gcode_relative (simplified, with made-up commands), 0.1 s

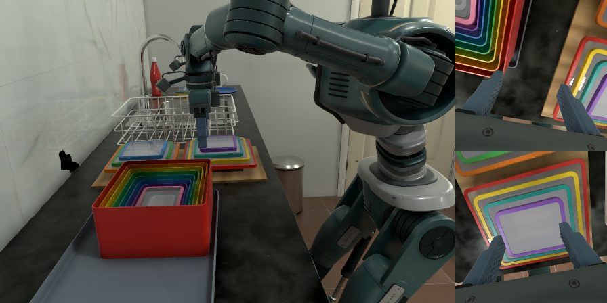R 434 -184 164, 1 0 -100, 0 -100 0, 70. L 436 23 150, 0 0 -100, 0 -100 0, 69. Base. Camera 394 879 415, -2 -94 -33, -100 3 -3

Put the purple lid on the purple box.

T1 G91 G1 X-6.7 Y-23.0 Z-0.6
T2 G91 G1 X-6.6 Y-19.6 Z-0.3
